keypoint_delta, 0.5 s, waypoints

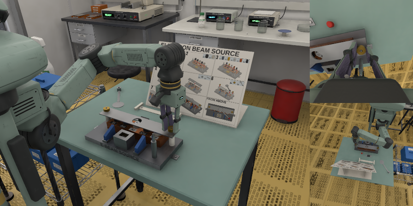R 32 495 726, 0 100 0, 72 0 -69, 24. Base. Camera 595, -2 49 87, 100 5 0

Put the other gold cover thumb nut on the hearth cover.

R499500499543500509457500494 B500500500
